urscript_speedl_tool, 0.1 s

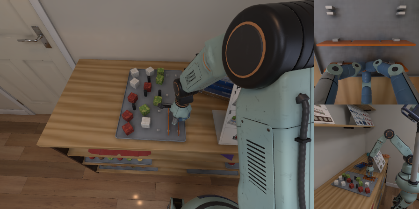R 104 667 360, 0 100 0, 55 0 84, 0, tips 0 -9 143, 6 1 141, -8 5 143. Base. Camera 698, 0 83 56, 100 0 0

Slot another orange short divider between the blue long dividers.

speedl(in_tool([0.000, 0.000, 0.000, 0.00, 0.00, 0.00]), a=5)
rq_move(208)
set_thumb([0.000, 0.010, -0.012])
set_index([-0.014, -0.008, -0.017])
set_middle([0.017, -0.012, -0.021])
set_base([0.000, 0.000, 0.00])
